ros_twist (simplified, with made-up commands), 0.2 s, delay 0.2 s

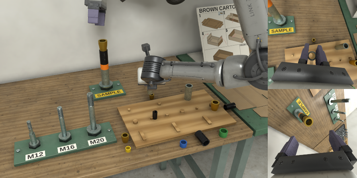R 480 -1 301, -8 41 -91, -25 87 41, 94. L 224 79 135, 30 -68 -67, -91 -41 0, 23. Base. Camera -68 915 672, 33 -77 -55, -92 -39 -1

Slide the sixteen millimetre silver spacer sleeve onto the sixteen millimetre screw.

right_twist: {linear: {x: 0.000, y: 0.000, z: 0.000}, angular: {x: 0.00, y: 0.00, z: 0.00}}
right_gripper: {position: 0.094}
left_twist: {linear: {x: 0.132, y: 0.166, z: 0.114}, angular: {x: 0.00, y: 0.00, z: 0.00}}
left_gripper: {position: 0.013}
cmd_vel: {linear: {x: 0.000, y: 0.000}, angular: {z: 0.00}}
